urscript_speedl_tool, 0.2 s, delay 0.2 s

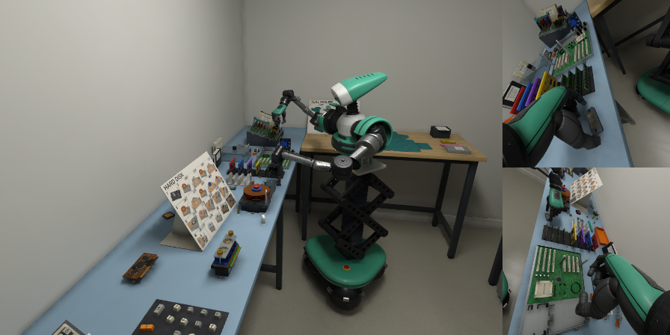R 182 534 2108, 1 100 -1, -69 0 -72, 20, tips 16 22 107, 17 72 108, 6 44 74, -10 40 66, -21 40 59. L 136 735 1664, 0 100 -1, 6 -1 -100, 47, tips 15 -4 125, 15 -89 126, 6 -43 74, -10 -40 66, -22 -39 59. Base. Camera 762, -1 37 93, 100 2 0

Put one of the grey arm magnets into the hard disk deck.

speedl(in_tool([0.000, 0.000, 0.000, 0.00, 0.00, 0.00]), a=5) # right
rq_move(202) # right
set_thumb([0.000, 0.000, 0.000]) # right
set_index([0.000, 0.000, 0.000]) # right
set_middle([0.000, 0.000, 0.000]) # right
set_ring([0.000, 0.000, 0.000]) # right
set_little([0.000, 0.000, 0.000]) # right
speedl(in_tool([0.002, 0.002, 0.008, 0.04, 0.00, 0.00]), a=5) # left
rq_move(130) # left
set_thumb([0.000, 0.000, 0.000]) # left
set_index([0.000, 0.000, 0.000]) # left
set_middle([0.000, 0.000, 0.000]) # left
set_ring([0.000, 0.000, 0.000]) # left
set_little([0.000, 0.000, 0.000]) # left
set_base([0.000, 0.000, 0.00])
